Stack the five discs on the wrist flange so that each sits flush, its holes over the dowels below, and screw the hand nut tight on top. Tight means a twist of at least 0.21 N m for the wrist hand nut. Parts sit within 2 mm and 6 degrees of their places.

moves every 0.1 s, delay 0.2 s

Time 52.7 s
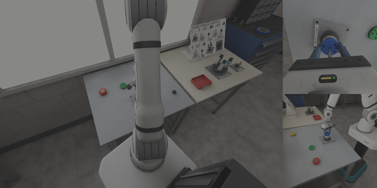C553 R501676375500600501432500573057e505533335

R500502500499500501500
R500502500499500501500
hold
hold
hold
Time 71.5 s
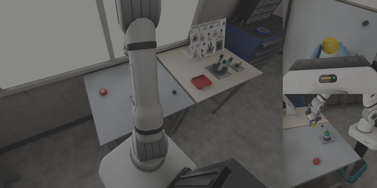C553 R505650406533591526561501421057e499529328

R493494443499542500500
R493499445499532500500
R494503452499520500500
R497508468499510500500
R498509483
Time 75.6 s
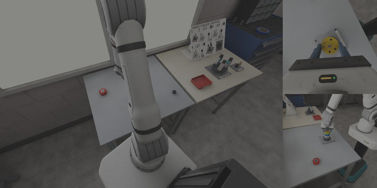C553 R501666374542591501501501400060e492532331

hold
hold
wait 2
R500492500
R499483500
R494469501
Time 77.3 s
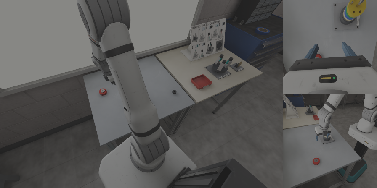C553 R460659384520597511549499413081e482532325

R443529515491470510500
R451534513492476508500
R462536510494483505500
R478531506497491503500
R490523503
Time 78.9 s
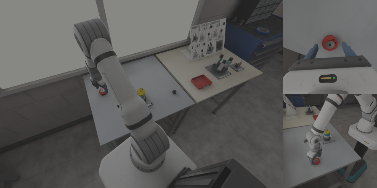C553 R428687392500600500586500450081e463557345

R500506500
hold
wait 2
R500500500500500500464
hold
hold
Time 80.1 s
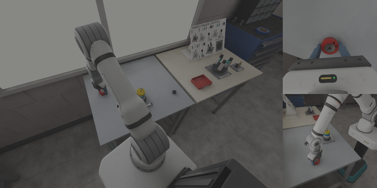C553 R428691392500600500586500450057e462559346

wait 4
R501490500
R502479500500499500500
R505463499500494500500
R511452497500487500500
R522444495500478500500
R533445492500472500500
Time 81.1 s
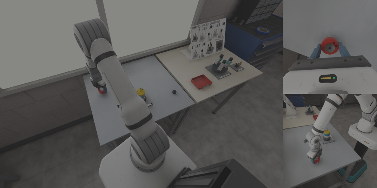C553 R429683392500600500588500452057e464554343

R545453489499469500500
R554463486499467500500
R560473484500467499500
R563479484500467499500
R565483483500467499500
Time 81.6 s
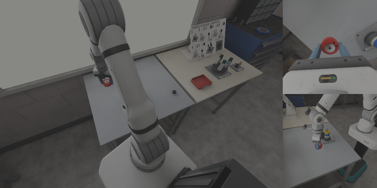C553 R449658387499600500600501503057e484533328

R566485484499467500500
R566486483499467500500
R565488484500469499500
R560493485500475499500
R553499486500483499500
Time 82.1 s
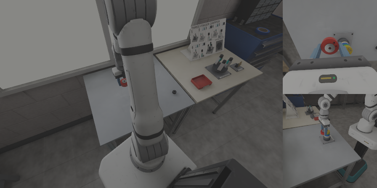C553 R481650379499600500582501557057e501524316

R537505491
R521509495500497499500
R508507498
hold
R500500500
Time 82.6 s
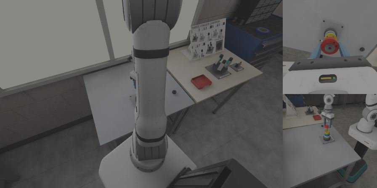C553 R501651374500600500569500573057e507522314

hold
hold
hold
R501502500
R501505500501500500500
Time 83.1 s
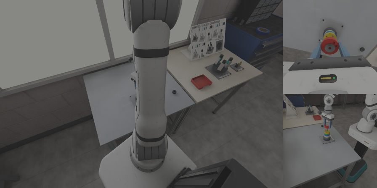C553 R501651374500600500569500573057e507522314

R501507500
R501506500
R500505500
R500505500
hold
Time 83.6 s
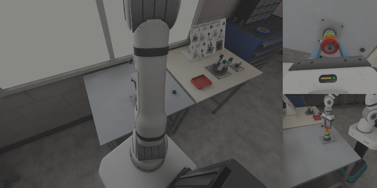C553 R501654374500600501569499573057e507523316

hold
hold
R500504500
R500509500
R500512500
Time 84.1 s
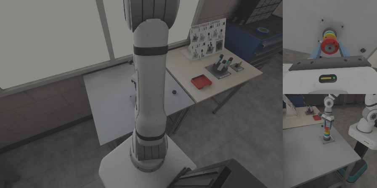C553 R501655374500600501569499573057e507524317

R500512500
R500510500
R500509500
R500508500
R500507500
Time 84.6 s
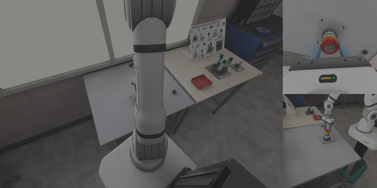C553 R501661374500600501569499573057e506526322

hold
hold
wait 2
R500500500500500500521
hold
hold
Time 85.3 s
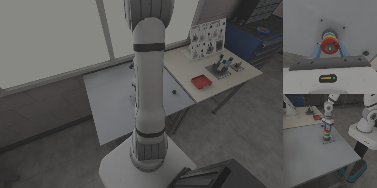C553 R501663374500600501569499573057e506527324

hold
hold
hold
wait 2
R500492500
R503482500
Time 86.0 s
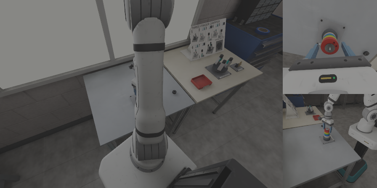C553 R501663374500600501569499573078e506527324

R514472504
R528470508500500500478
R545482513
R557498516
R563512518
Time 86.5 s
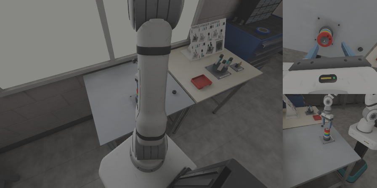C553 R511652378500600501569499573072e511523317

R563518519
R562521518
R562523518
R561527517
R558531516499500500500
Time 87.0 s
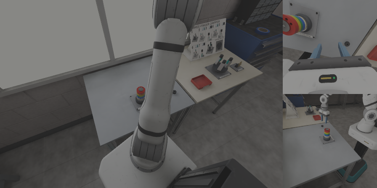C553 R539659386499600501569500573056e522529326

R550536514
R540538512
R524534507
R512525504
R503514501
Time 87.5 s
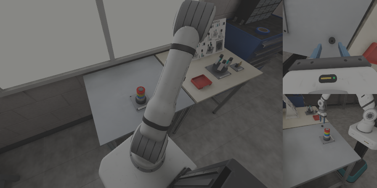C553 R565677393499600499569501573056e541545342

hold
hold
hold
hold
hold
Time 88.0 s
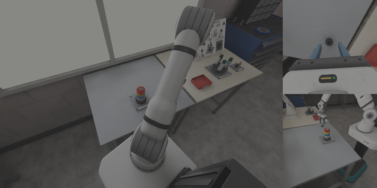C553 R566681393500600500569500573056e542547344

R500506499
R500512498
R500519498
R500521499
R500518499
R500512500
R500506499
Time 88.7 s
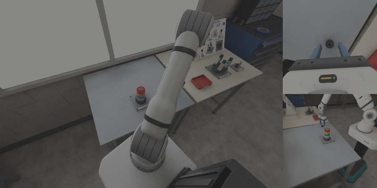C553 R566688393499600500569501573056e544552348

hold
R500500500
hold
hold
R500500500500500500461
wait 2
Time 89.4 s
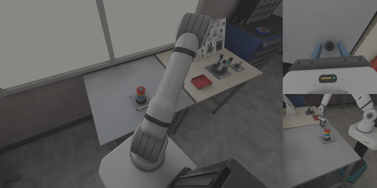C553 R566690393500600500569500573056e545553349

hold
hold
hold
hold
hold
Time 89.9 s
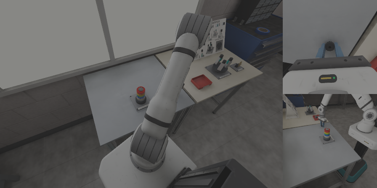C553 R566691393500600500569500573030e545553349

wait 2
R500492500
R499483500500499500500
R496469499500492500500
R492459498500483500500
R486452496500472500500
R479452494500463500500
R472457492500458500500
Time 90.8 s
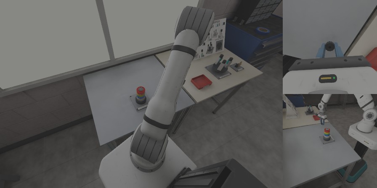C553 R564677392500600500557500582030e539543341

R465463491500457500500
R459470489499457500500
R456476488499457501500
R453481487500457501500
R452484487500457501500
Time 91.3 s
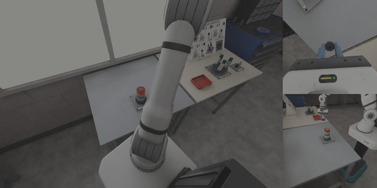C553 R549659388501600500495500600030e528532330

R451486486500457500500
R450488486500457501500
R450489486500457501500
R450490486500459501500
R452494487499467500500
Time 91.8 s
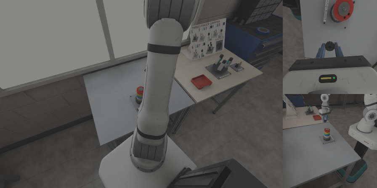C553 R523651380500600500423500564030e514524317

R456499488499477501500
R469505492500488501500
R482508496
R493507498
hold
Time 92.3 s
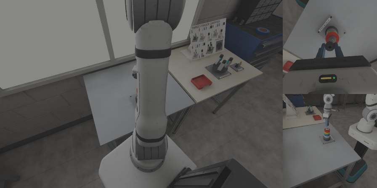C553 R502650375500600500403500525030e507522313

hold
hold
hold
hold
hold
hold
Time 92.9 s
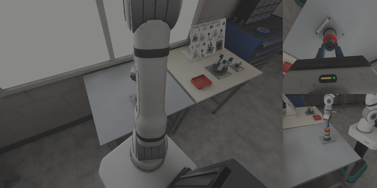C553 R501651374500600500403500526030e507522314

R500501501
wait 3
R500502500
R500505500
R500507500
R500506500
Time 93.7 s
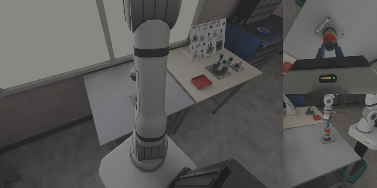C553 R501652375500600500403500526030e507523315

R500505500
R500505500
hold
hold
hold
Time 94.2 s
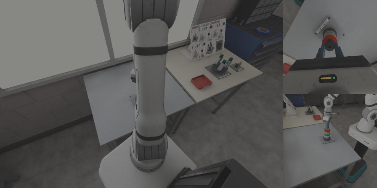C553 R501655375500600500403500526030e507524317

R500501501
R500502501
R500503500
R500503500500504500500
R500502501500524500500
R500501501500547501500
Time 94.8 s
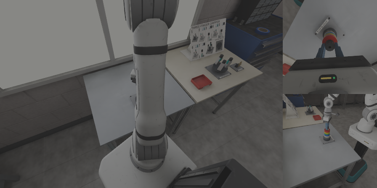C553 R501656375500600500403500526030e507524318

R500501501500561500500
R500501501500564500500
R500501501500564500500
R500501501500564500500
R500501501500563500500
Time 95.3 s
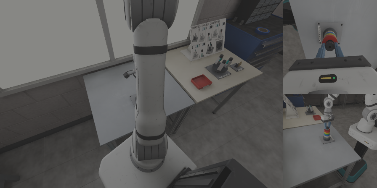C553 R501656375500600500466500594030e507524318

R500501500500564500500
R500501500500564500500
R500501500500564500500
R500501500500564500500
R500501500500564500500
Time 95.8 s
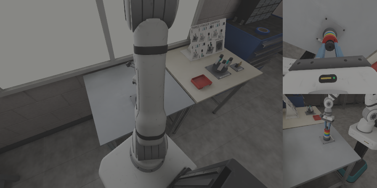C553 R501656374500600500568500573030e507524318

R500501500500564500500
R500501500500564500500
R500501500499564500500
R499501500499564500500
R499501500500563500500
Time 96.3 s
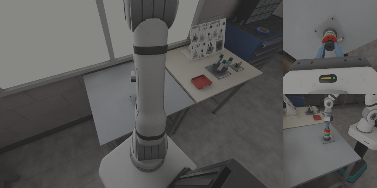C553 R501656374500600501599500484030e507524318

R499501500500563500500
R499501501499563500500
R499501501500564500500
R499501501500564500500
R499501501500564500500
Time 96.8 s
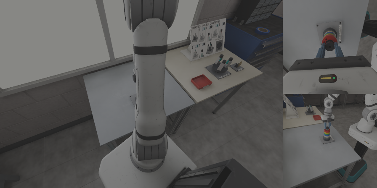C553 R501656375500600500520501402030e506524318

R499501501500563500500
R499501501500563500500
R499501501500563500500
R500501501500560501500
R500501501500539501500
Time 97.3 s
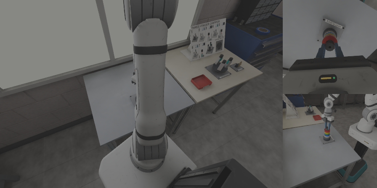C553 R501656375500600500429500429030e506524318

R499501501500517500500
hold
hold
hold
R500500500
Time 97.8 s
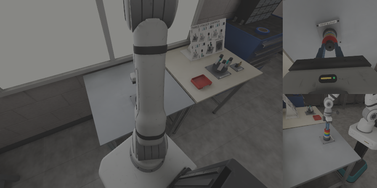C553 R501656375500600500405500468030e506524319

hold
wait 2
R500500500500500500510
R500500500500500500509
hold
hold
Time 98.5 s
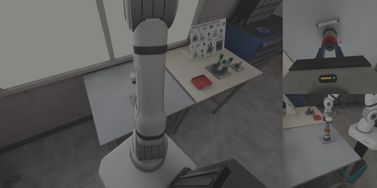C553 R501656374500600500405500468034e506524318

R499500500500491500500
R500501500500470501500
R500501501500451501500
R500500500500442500500
R500500500500441500500
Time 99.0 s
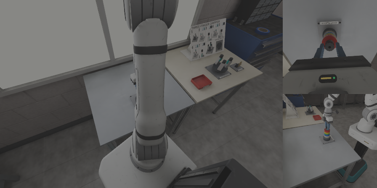C553 R501657374499600500417500445039e507524318

R500500499500441500500
R501500500500441500500
R500499500500441500500
R500499500500441500500
R500500500500441500500
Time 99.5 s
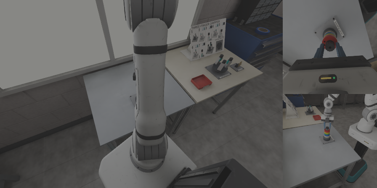C553 R501657374500600500514500401039e506524319

R500500500500440501500
R500500500500440501500
R501500500500441500500
R501500500501441500500
R500500500500441500500
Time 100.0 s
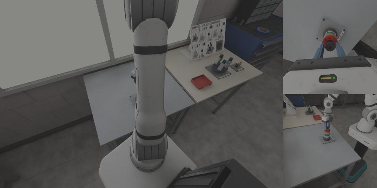C553 R501657374499600500588501452039e507524319

R500500500500441500500
R500500500500441500500
R500500500500441500500
R500500500500441500500
R500500500500440500500
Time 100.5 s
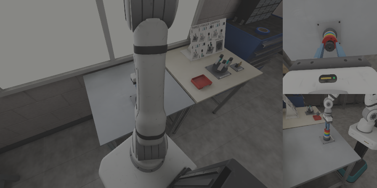C553 R501657374499600500581500558039e507524319

R500500500501440500500
R500499500501441500500
R500499500500441500500
R499500500500441500500
R499500500500441500500
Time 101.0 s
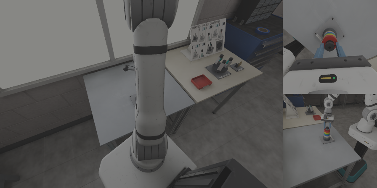C553 R501657375500600500502500600039e506524319

R500500500500441500500
R500500500500441500500
R500500500500441501500
R500500500500449501478
R500499500500470500500
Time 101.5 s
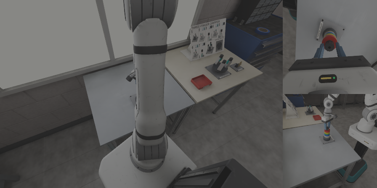C553 R501657374500600500411500545039e506524319

hold
R500500500
hold
hold
R499500500500509500500
R499500500500529500500
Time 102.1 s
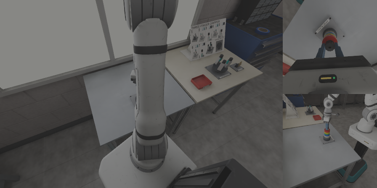C553 R501657374500600500402500519030e506524319

R499500500500549500500
R499500500500558500500
R499500500500560500500
R499500500500560500500
R499500500500561500500
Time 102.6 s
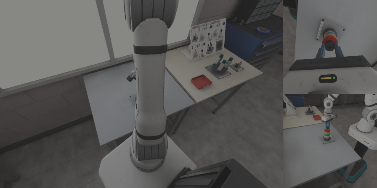C553 R501657374500600500434500575030e506524319

R499500501500560500500
R499500501500560500500
R499500501500560500500
R499500501499561500500
R499500501499560500500
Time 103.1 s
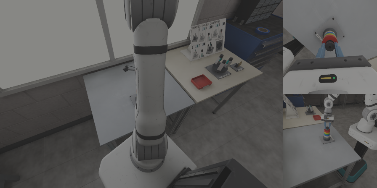C553 R501657374499600500520500598030e506524319

R499500501499560500500
R500500501499560500500
R500500501499560500500
R500500501500560500500
R500500501500561500500
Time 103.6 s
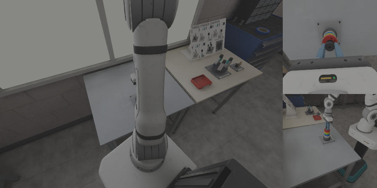C553 R501657374500600500594500534030e506524319

R500500501500561500500
R500500501500560500500
R500500501500560500500
R500500501500560500500
R500500501500560500500
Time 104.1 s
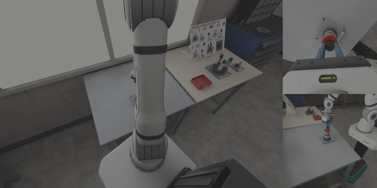C553 R501657374500600500577500437030e506524319

R500500501500559500500
R500500500500559500500
R500500500500559500500
R500500500500560500500
R500500500500559500500
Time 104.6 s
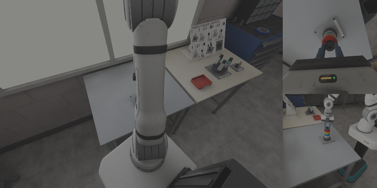C553 R501657374500600500475500403030e506524319

R500500500500559500500
R500500500500551500500
R500500500500530500500
hold
hold
